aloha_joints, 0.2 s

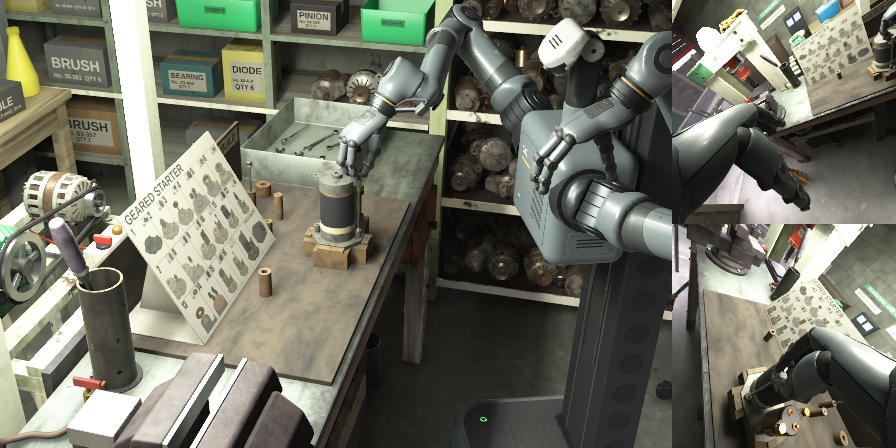R joints 121 85 -97 138 86 -55 59, 489 -78 1026, 3 2 -100, 91 42 4, 7, tips 17 36 123, 25 60 124, 6 59 124, -13 41 58. L joints -66 83 136 114 126 -115 25, 207 421 1250, 0 1 -100, -100 0 0, 96, tips 17 13 122, 29 -106 123, 6 -107 125, -18 -107 121. Torso joints 516. Base. Camera 675 1584 1848, -7 -87 -49, -100 8 -1
[-1.144, 1.451, 2.377, 1.995, 2.191, -2.010, 0.428, 1.00, 0.017, 0.013, 0.122, 0.029, -0.106, 0.123, 0.006, -0.107, 0.125, -0.018, -0.107, 0.121, 2.114, 1.478, -1.691, 2.403, 1.509, -0.963, 1.035, 0.07, 0.017, 0.036, 0.123, 0.025, 0.060, 0.124, 0.006, 0.059, 0.124, -0.013, 0.041, 0.058, 0.516, 0.000, 0.000, 0.000]

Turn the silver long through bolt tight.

[-1.144, 1.450, 2.375, 1.994, 2.190, -2.010, 0.426, 1.00, 0.017, 0.013, 0.122, 0.029, -0.106, 0.123, 0.006, -0.107, 0.125, -0.018, -0.107, 0.121, 2.177, 1.336, -1.711, 2.403, 1.405, -1.243, 1.579, 0.00, 0.019, 0.048, 0.119, 0.025, 0.054, 0.123, 0.006, 0.054, 0.122, -0.013, 0.042, 0.057, 0.515, 0.000, 0.000, 0.000]
